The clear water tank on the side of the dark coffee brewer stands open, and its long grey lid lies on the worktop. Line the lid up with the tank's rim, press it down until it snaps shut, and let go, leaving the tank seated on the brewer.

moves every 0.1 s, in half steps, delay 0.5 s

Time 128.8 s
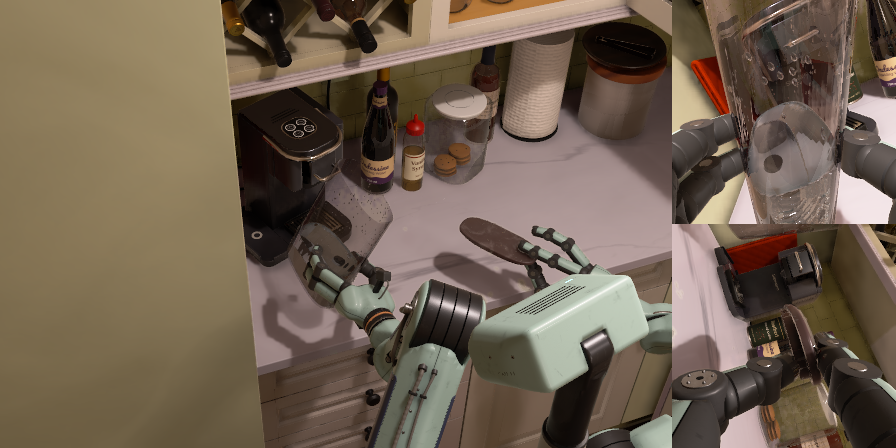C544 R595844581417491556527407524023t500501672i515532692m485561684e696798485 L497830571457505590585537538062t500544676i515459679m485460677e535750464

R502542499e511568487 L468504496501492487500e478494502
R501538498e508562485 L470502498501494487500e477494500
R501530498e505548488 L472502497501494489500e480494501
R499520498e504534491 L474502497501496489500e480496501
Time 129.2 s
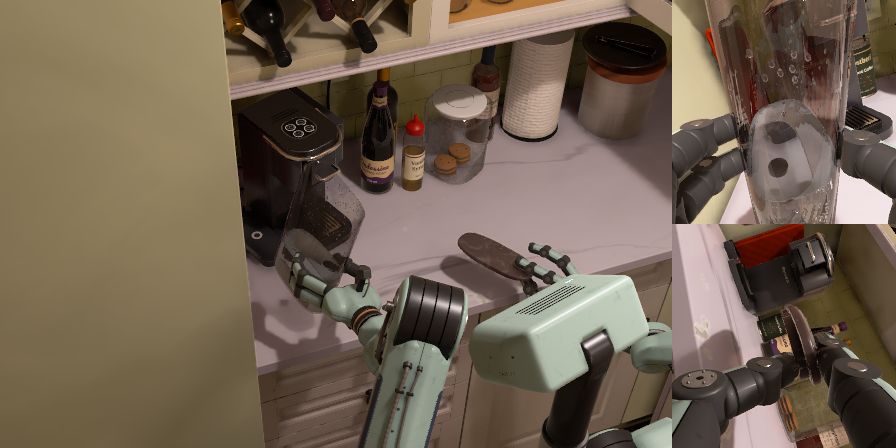C544 R595856581418490557529408526023t500501672i515532692m485561684e698812486 L488832570452512587587523544062t500544676i515459679m485460677e528748464

R499510498 L477500498504496491500
L477500498502496491500
L481500499502496493500i500524493m500523495
R500498500 L485500498502496493500
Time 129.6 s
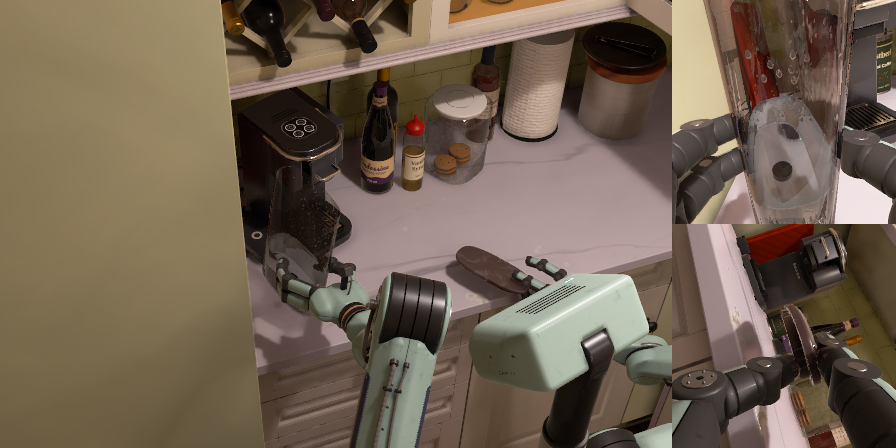C544 R595866581419490557529408526023t500501672i515532692m485561684e700825484 L480834570449518584586514549062t500544676i515459679m485460677e522746464

L487500497500496494500
L487496497501496496500
L489496497503498497500
L491496498503498497500
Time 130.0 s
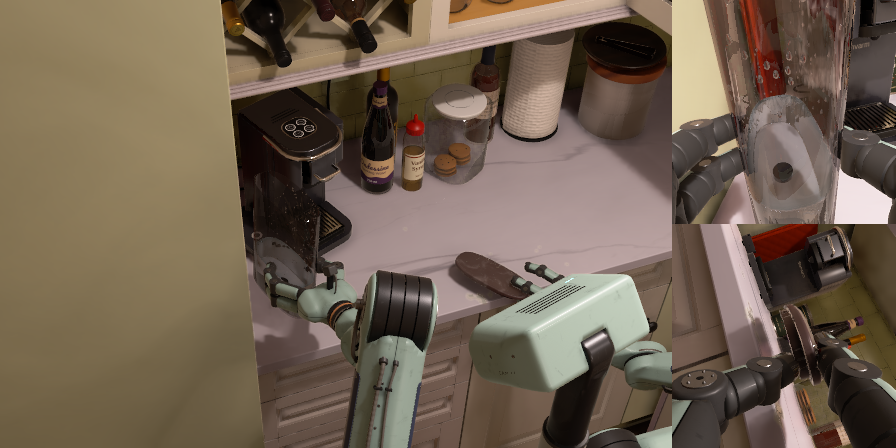C544 R595868580419491557529408526023t500501672i515532692m485561684e700827483 L475836570448522583585507552062t500543676i515459679m485460677e518745465

L496496499
hold
hold
R500508500e499516498
